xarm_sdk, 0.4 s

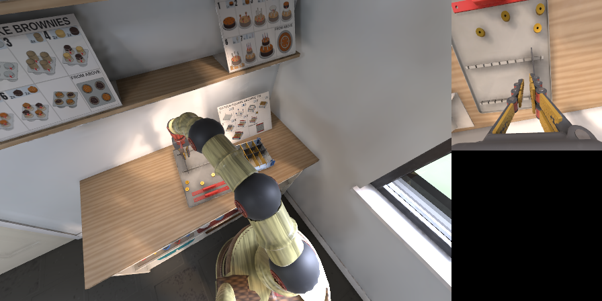R 663 388 943, 0 -1 -100, -20 98 -1, 13. Base. Camera 51 192 1865, 56 -6 -83, -9 -100 1
arm.set_servo_cartesian([663.0, 388.0, 943.3, -179.3, -0.1, -168.5])
arm.set_gripper_position(84)
base.move(0.0, 0.0, 0.0)

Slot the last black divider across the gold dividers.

arm.set_servo_cartesian([660.7, 409.8, 914.1, -180.1, 0.0, -163.4])
base.move(0.0, -0.2, 0.0)
